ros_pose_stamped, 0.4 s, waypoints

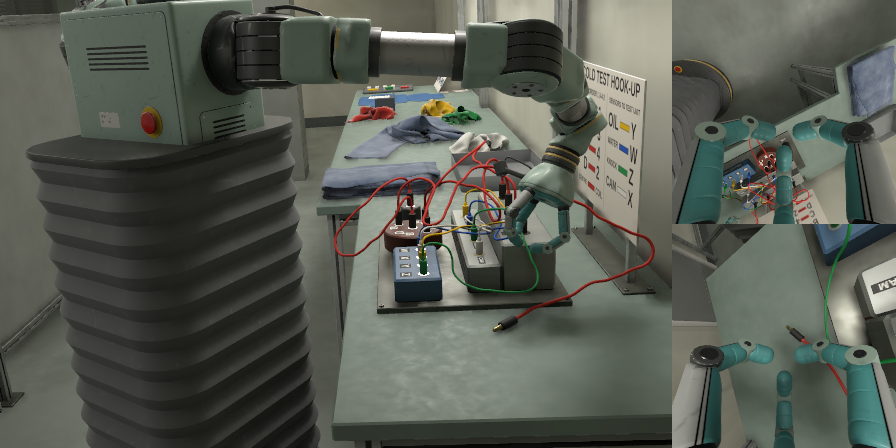R 345 -477 140, -50 23 -84, 79 -27 -55, 26, tips 0 -21 133, 18 10 133, -18 11 133. L 473 291 411, 26 4 -97, 74 64 22, 22, tips 0 19 133, 16 -9 133, -17 -10 133. Base. Camera -751 -934 561, 75 59 -29, 60 -80 -8
right_pose: {position: {x: 0.3449, y: -0.4768, z: 0.1399}, orientation: {x: -0.784, y: -0.551, z: 0.143, w: 0.247}}
right_gripper: {position: 0.0263}
right_thumb: {thumb_x: 0.0000, thumb_y: -0.0212, thumb_z: 0.1326}
right_index: {index_x: 0.0184, index_y: 0.0105, index_z: 0.1326}
right_middle: {middle_x: -0.0180, middle_y: 0.0110, middle_z: 0.1327}
left_pose: {position: {x: 0.4735, y: 0.2910, z: 0.4114}, orientation: {x: 0.419, y: 0.898, z: 0.075, w: 0.108}}
left_gripper: {position: 0.0222}
left_thumb: {thumb_x: 0.0000, thumb_y: 0.0192, thumb_z: 0.1328}
left_index: {index_x: 0.0163, index_y: -0.0091, index_z: 0.1328}
left_middle: {middle_x: -0.0168, middle_y: -0.0097, middle_z: 0.1328}
base: {forward: 0.0000, left: 0.0000, turn_left: 0.000}

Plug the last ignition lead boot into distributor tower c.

right_pose: {position: {x: 0.3338, y: -0.4975, z: 0.0392}, orientation: {x: -0.797, y: -0.518, z: 0.167, w: 0.260}}
right_thumb: {thumb_x: 0.0000, thumb_y: -0.0208, thumb_z: 0.1323}
right_index: {index_x: 0.0185, index_y: 0.0105, index_z: 0.1326}
right_middle: {middle_x: -0.0179, middle_y: 0.0110, middle_z: 0.1327}
left_pose: {position: {x: 0.4738, y: 0.2910, z: 0.4113}, orientation: {x: 0.419, y: 0.898, z: 0.075, w: 0.107}}
left_gripper: {position: 0.0229}
left_index: {index_x: 0.0166, index_y: -0.0092, index_z: 0.1329}
left_middle: {middle_x: -0.0167, middle_y: -0.0097, middle_z: 0.1328}
